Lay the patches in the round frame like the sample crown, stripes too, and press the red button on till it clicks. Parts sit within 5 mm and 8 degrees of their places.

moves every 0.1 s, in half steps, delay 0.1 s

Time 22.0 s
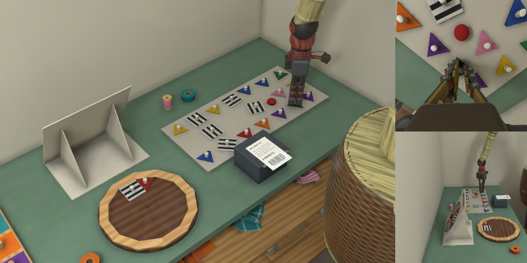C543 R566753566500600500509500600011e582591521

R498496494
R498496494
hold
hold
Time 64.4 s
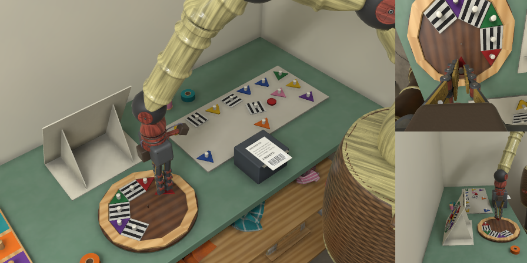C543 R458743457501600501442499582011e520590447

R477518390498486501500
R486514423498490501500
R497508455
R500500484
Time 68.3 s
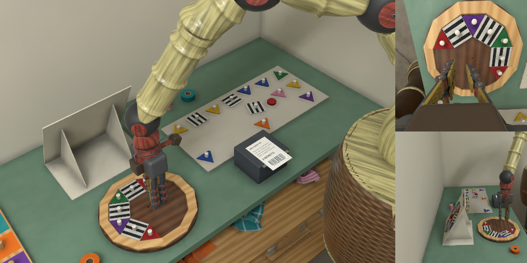C543 R458742460500600500438500578024e521588451

R538496635502506499500
R538496635502506499500
R538496635502506499500
R536496637502506499500
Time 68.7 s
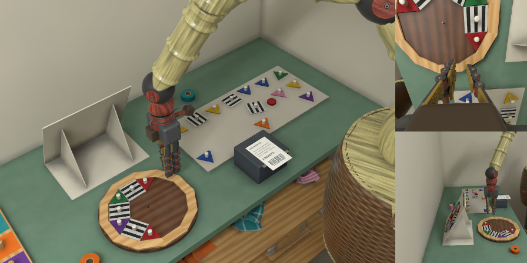C543 R467742492500600499442501581024e526589468

R538496637502506499500
R538498637502506499500
R536498637502506501500
R538504637502506499500
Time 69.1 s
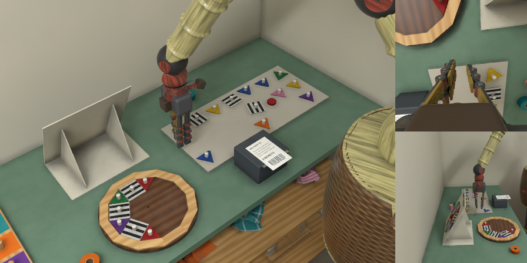C543 R473742517500600499445501583024e531591484

R536510635502506499500
R535516625
R530516608504504501500
R522512575
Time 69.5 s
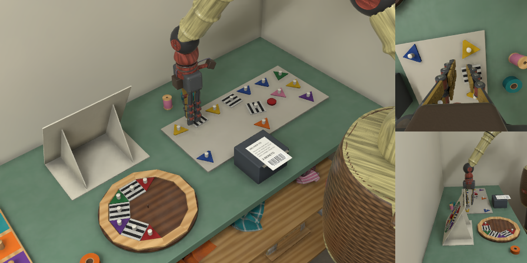C543 R481746545500600499448501586024e536598499

R512506544
R505500517502502499500
hold
hold
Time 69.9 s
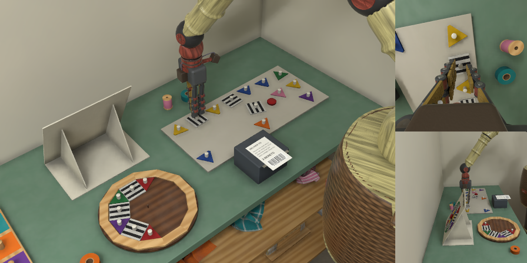C543 R482747549500600500449501586024e537601502

hold
hold
hold
R499498498
hold
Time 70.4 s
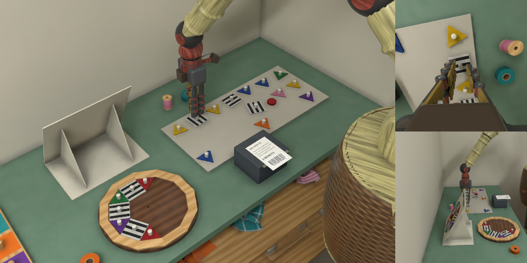C543 R482747549500600500449500586024e536601502

hold
hold
R504504499
R503516497
R503524497
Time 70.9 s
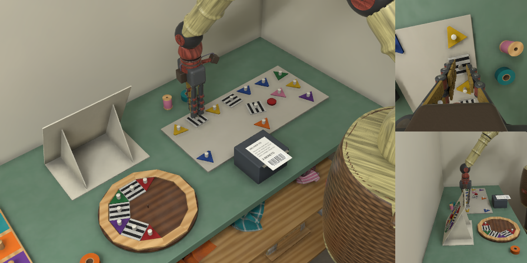C543 R482748549500600500449500586024e536602502

R502526499500500500483
R502518499
R502508499
hold
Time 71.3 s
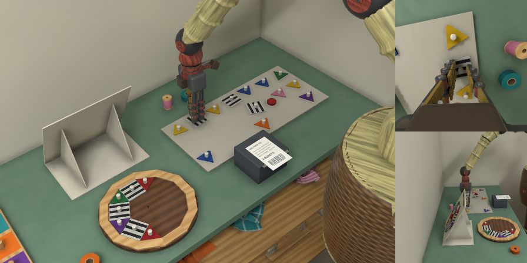C543 R481753549501600500449500586024e535605503

R503498497
hold
hold
hold
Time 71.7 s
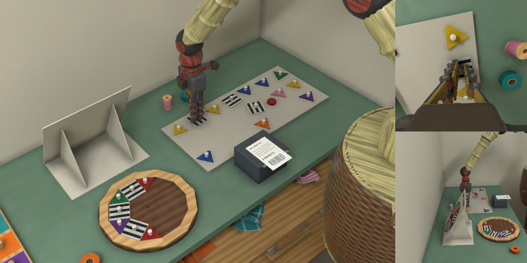C543 R482753549500600500449500586012e535605503

hold
R502484499
R501472498500500500504
R499458488
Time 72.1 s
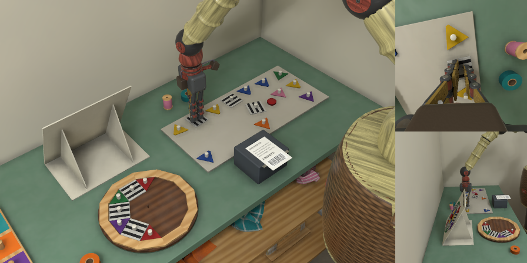C543 R481752549500600500449500586011e535603502

R499454471
R491456442
R483464413
R479480388500502500500
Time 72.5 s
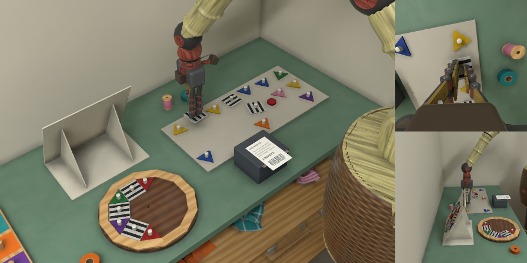C543 R479743538500600500449500586011e535595495

R476490376
R477498372
R476496376498502501500
R478498376
